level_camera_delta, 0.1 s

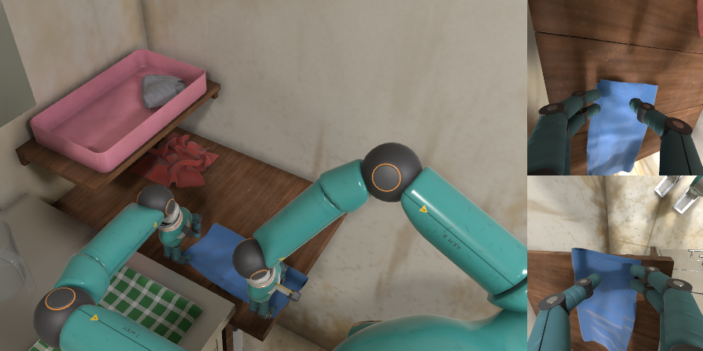R 36 983 669, 19 93 31, -47 36 -80, 41, tips 0 -29 146, 12 29 147, -12 29 147. L -159 975 803, 18 93 32, 47 -36 80, 40, tips 0 29 146, 12 -28 147, -12 -28 147. Base. Camera 1848, 1 68 73, 100 -2 0

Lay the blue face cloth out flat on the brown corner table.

R507483507500485505494t500505499i500497499m500496499 L512482488499487505496t500499500i500502500m500501500 B500500500
